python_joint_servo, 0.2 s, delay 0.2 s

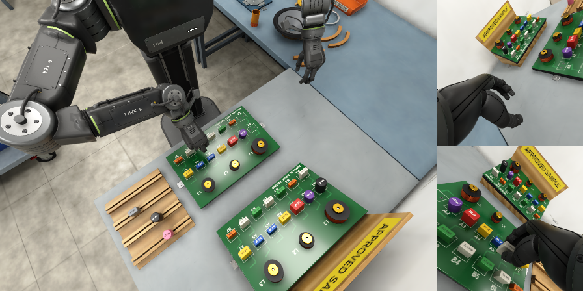R joints 90 40 -114 134 34 -75 99, 412 -82 81, 0 0 -100, 99 15 0, 7, tips 12 30 104, 20 49 106, 4 49 105, -8 34 48, -18 34 44. L joints 114 102 -119 138 67 -56 27, 382 326 153, 0 0 -100, -97 25 0, 39, tips 12 -14 105, 20 -65 106, 5 -65 105, -8 -33 56, -18 -32 50. Torso joints 742. Base. Camera 658 -136 702, -32 15 -94, 48 88 -2
right.servo_j([1.578, 0.695, -1.997, 2.343, 0.602, -1.315, 1.730])
right.gripper.move(0.007)
right.move_thumb(0.012, 0.030, 0.104)
right.move_index(0.020, 0.049, 0.106)
right.move_middle(0.004, 0.049, 0.105)
right.move_ring(-0.008, 0.034, 0.048)
right.move_little(-0.018, 0.034, 0.044)
left.servo_j([1.997, 1.782, -2.084, 2.406, 1.165, -0.981, 0.477])
left.gripper.move(0.039)
left.move_thumb(0.012, -0.014, 0.105)
left.move_index(0.020, -0.065, 0.106)
left.move_middle(0.005, -0.065, 0.105)
left.move_ring(-0.008, -0.033, 0.056)
left.move_little(-0.018, -0.032, 0.050)
torso.move(0.742)
base.move(0.000, 0.000, 0.000)

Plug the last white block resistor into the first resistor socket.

right.servo_j([1.702, 0.165, -2.059, 2.191, 0.776, -1.385, 2.082])
right.gripper.move(0.000)
right.move_thumb(0.015, 0.046, 0.098)
right.move_index(0.019, 0.039, 0.102)
right.move_middle(0.005, 0.043, 0.102)
right.move_ring(-0.008, 0.034, 0.049)
left.servo_j([2.044, 1.790, -2.128, 2.406, 1.162, -0.989, 0.471])
left.move_middle(0.005, -0.066, 0.105)
torso.move(0.743)
